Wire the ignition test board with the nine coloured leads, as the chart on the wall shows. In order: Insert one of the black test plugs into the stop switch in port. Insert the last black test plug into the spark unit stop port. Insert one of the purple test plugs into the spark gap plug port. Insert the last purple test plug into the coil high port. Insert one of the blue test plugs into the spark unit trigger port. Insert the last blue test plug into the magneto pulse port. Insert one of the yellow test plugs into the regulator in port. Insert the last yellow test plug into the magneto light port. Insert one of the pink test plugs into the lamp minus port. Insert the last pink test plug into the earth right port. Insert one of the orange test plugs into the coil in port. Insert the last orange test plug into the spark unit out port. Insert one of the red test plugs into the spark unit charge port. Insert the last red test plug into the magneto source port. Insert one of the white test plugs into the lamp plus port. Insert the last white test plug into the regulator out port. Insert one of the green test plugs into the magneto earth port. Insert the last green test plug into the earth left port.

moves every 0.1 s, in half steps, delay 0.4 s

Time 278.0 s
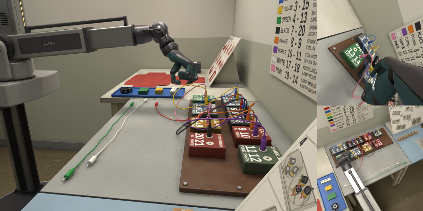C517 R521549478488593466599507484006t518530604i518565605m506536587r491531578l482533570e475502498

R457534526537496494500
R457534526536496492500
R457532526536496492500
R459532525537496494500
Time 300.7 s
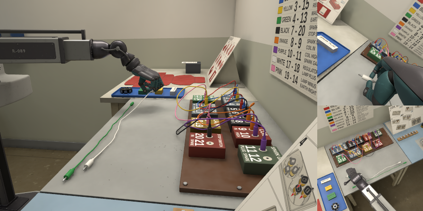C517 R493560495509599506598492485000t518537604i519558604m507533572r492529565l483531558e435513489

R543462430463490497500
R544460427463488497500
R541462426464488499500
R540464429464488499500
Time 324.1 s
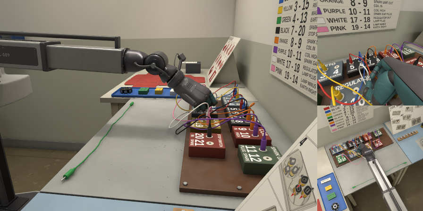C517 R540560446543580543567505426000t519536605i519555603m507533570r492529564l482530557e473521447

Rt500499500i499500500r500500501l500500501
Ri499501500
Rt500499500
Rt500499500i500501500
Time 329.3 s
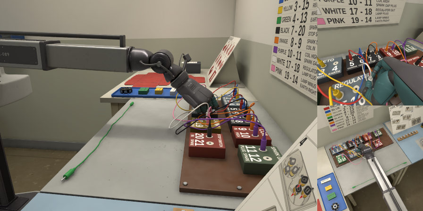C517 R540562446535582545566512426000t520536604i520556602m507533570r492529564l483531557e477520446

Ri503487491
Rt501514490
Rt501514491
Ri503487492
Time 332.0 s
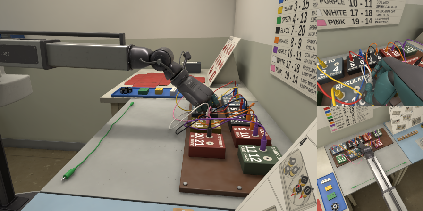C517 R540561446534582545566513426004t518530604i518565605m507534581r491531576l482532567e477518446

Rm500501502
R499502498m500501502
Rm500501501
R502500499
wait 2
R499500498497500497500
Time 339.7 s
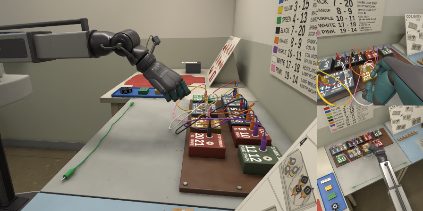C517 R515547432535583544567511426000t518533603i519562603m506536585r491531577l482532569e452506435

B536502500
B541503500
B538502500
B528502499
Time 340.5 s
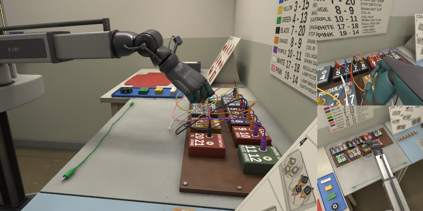C517 R533547430535583544567511426003t518532604i519564604m506536587r491531578l482533570e470506433

hold
hold
hold
hold
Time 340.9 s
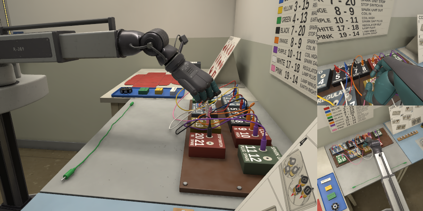C517 R535547429535583544566511426003t518532604i519564604m506536587r491531578l482533570e473506432

R509500505495504504500
R516500510492510510500
R523498516487514515500
R526498519484518518500
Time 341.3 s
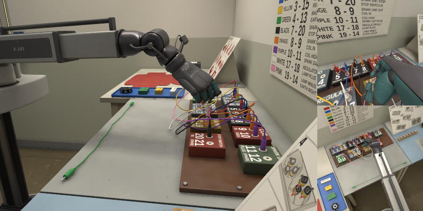C517 R536547429535583544566511426003t518532604i519564604m506536587r491531578l482533570e473506432

R530498522482520519500
R532498521481520520500
R532498523481520522500
R534496522481522522500
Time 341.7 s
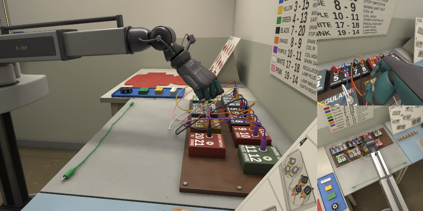C517 R539547431531588535559511420003t518532604i519564604m506536587r491531578l482533570e478504438

R532496521481522522500
R530498522483520521500
R525508517485516516500
R520516511488512512500
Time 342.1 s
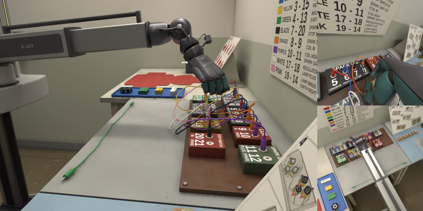C517 R545546436522596518544507411003t518532604i519564604m506536587r491531578l482533570e492501451

R511526506
R503530501497502503500
R499520498
hold
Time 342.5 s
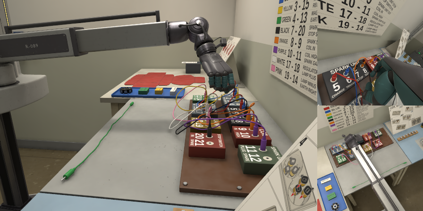C517 R551547439510599504531500405003t518532604i519564604m506536587r491531578l482533570e507500462

hold
hold
R499518498502500499500
R499536498
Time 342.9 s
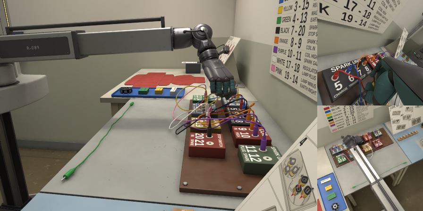C517 R552552440508600501529499404003t518532604i519564604m506536587r491531578l482533570e511505465

R501544497
R501544497
R499534498
R499526498
hold
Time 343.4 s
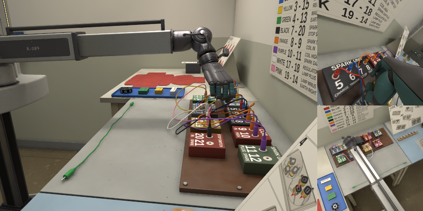C517 R551556440508600502529499404003t518532604i519564604m506536587r491531578l482533570e511508465

R499504498
Rt500501500i500499500
Rt500505500i500496500
hold
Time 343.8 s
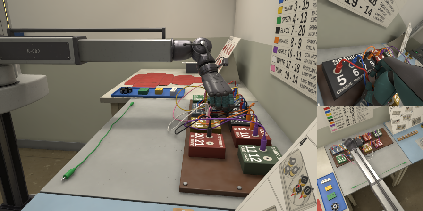C517 R552564440508600502529499404003t518532604i519564604m506536587r491531578l482533570e511515465

Ri500496499
Rt500502500i501495499
hold
Rt500502500i501496499
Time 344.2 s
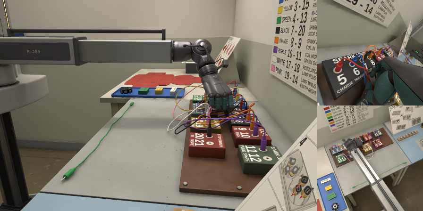C517 R552564440508600502529499404000t518535604i519561604m506536587r491531578l482533570e510515465

Rt500502500i501496499
Rt500503500i500496499
Rt500503500i500496499
Rt500503500i500496499
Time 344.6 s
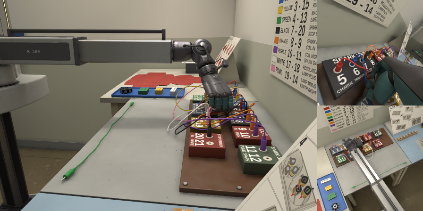C517 R552564440508600502529499404000t518538604i520556603m506536587r491531578l482533570e510515465

Rt500504499i501496498
Rt500504499
hold
hold
hold
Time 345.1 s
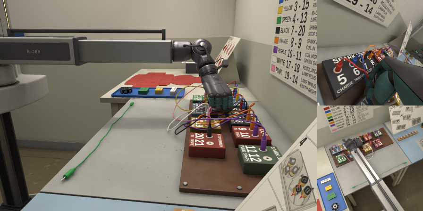C517 R551564440508600502529499404000t517540605i520552603m506536587r491531578l482533570e510515465

hold
Rt500504499
Rt501502497
Rt502508493i502491493m500499496r500499496l501499497
Rt502514489i503487489m500498496l502499496
Rt502516488i503486488m500498496r500499496
R502500499i503487489m500498496r500499496l502500496
R502500505501496502500m500498496r500499496l501499496
R506500513501494502500m500499496r500499496l501499496
R507500521502492499500m500499496r500499496l501499496
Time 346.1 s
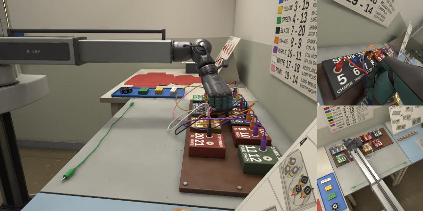C517 R551564440508600502529499404000t517540604i520551602m506535583r492531575l482532567e510515465

R509500524502490499500m500499496r500499496l501500496
R510500526500488500500m500499496r500499496
R511500528500490500500m500499496r500499496l500500498
R509500524500490500500m500499496r500500496l500500498
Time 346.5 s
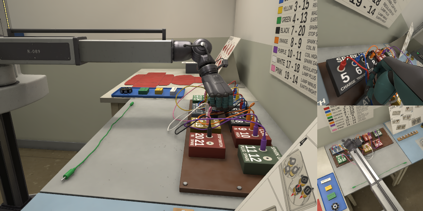C517 R552564442508600502532500405000t518540604i520551602m507533579r492529571l483530562e511515466

R509500520500492500500m500500497
R507498516500494500500m500500497r500500497
R507498515500494500500m500501498r500500497
R504498514500494500500
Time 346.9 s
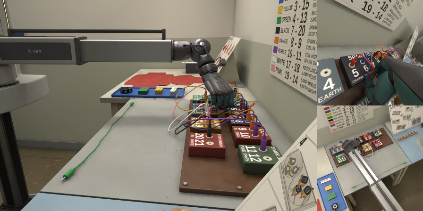C517 R554564448507600503539500408000t518540604i520551602m507532574r492528567l483530558e511515470

R503500512500496500500
hold
R502498504
hold
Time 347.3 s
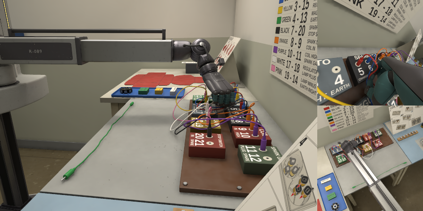C517 R555564451508600504544500410000t518540604i520551602m507532570r492528564l482530557e511515472

hold
hold
hold
hold
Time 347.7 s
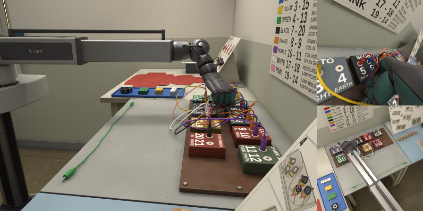C517 R556564453508600504545500411000t518541603i520550601m507533570r492528564l482530558e510515473

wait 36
Rl500501500
Rt502511492i502491493m500500502r500501502l501500502
Rt501502498i500502499m500500506r500501506l501499505
Rt500493499i498512503m500501512r499502511l501501511
Rt500491500i498514503m500503512r499502510l500501507
Rt500489503i498512503r499502507l500502506
Rt500494501i499505501m499503505r500502505l501502505
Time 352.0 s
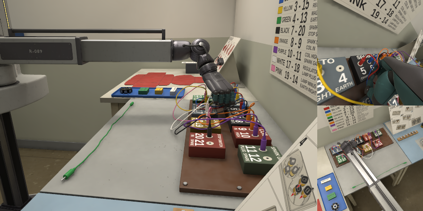C517 R556564453508600504545500411000t517541604i520551602m507533571r492529564l482531558e510515473

Rt500498500r500501505l501502505
R501498497m500501502r500501504l501502505
R501480497l500500501
R499456498m500500501l500500499
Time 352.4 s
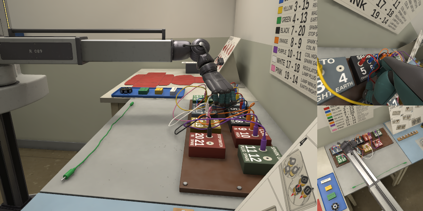C517 R556564453508600504545500411003t517532604i518564605m507535584r491531575l482531567e511515473

R493438494502498499500r500499499
R484428490505496496500
R461432476510490489500r500499498
R437446463517486484500l504497492
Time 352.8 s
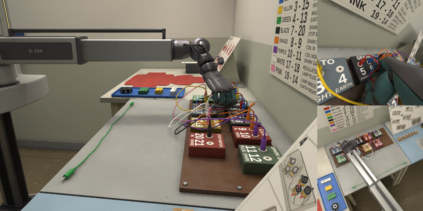C517 R556563453508600504545500411006t517530604i518566605m506537586r491533581l482533572e511514473

R421466453520484482500l502499496
R419486447521482479500r500500499
R419494447521480479500
R419496449521482479500r500500499
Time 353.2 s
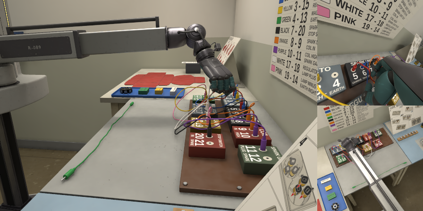C517 R552550450513599509549501413006t517530604i518566605m506536587r491532580l480534574e503503468

R428496454521484479500
R434498457518484483500
R449500466514488487500
R464500475511492491500
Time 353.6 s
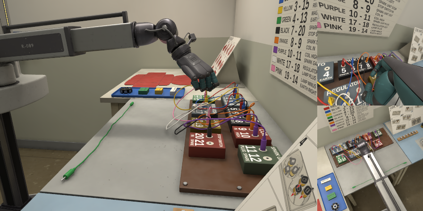C517 R535545441525593526561506421006t517530604i518566605m506536587r491531579l482533570e478501451

R479500483506494495500
hold
hold
hold
